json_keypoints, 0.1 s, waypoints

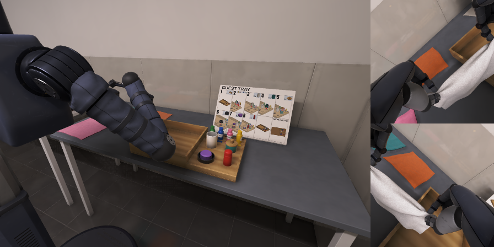R 459 -98 201, 7 9 -99, 96 27 9, 0, tips 16 38 123, 16 55 125, 7 45 63, -10 43 56, -22 42 51. L 448 80 200, 8 -8 -99, -99 14 -9, 0, tips 16 -35 124, 17 -51 125, 7 -45 63, -11 -43 56, -22 -42 51. Base. Camera -176 -688 534, 79 43 -43, 47 -88 -2
{"right": {"points": [451.3, -109.0, 320.2, 449.9, -100.6, 200.1, 469.1, -95.1, 201.9], "thumb": [15.9, 37.7, 123.5], "index": [16.4, 54.9, 124.7], "middle": [6.7, 44.9, 63.2], "ring": [-10.2, 43.2, 55.9], "little": [-22.0, 42.2, 50.6]}, "left": {"points": [438.3, 89.5, 319.4, 437.8, 81.5, 199.2, 457.6, 78.6, 201.0], "thumb": [15.7, -34.7, 124.1], "index": [16.7, -51.3, 124.8], "middle": [6.6, -44.9, 63.0], "ring": [-10.6, -42.7, 56.0], "little": [-22.0, -41.5, 50.7]}, "base": [0.0, 0.0, 0.000]}

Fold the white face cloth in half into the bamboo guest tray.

{"right": {"points": [442.1, -147.4, 320.0, 440.9, -138.7, 200.0, 460.1, -133.3, 201.8], "thumb": [16.6, 54.4, 116.9], "index": [19.2, 37.4, 116.9], "middle": [6.6, 44.7, 63.4], "ring": [-10.6, 42.7, 55.7], "little": [-21.6, 42.2, 50.5]}, "left": {"points": [428.9, 51.5, 319.2, 428.7, 43.3, 199.1, 448.4, 40.4, 200.9], "thumb": [17.5, -54.6, 116.5], "index": [20.5, -33.3, 116.3], "middle": [6.6, -44.9, 62.8], "ring": [-9.9, -42.1, 56.2], "little": [-21.6, -41.5, 50.6]}, "base": [-0.4, 0.0, 0.000]}
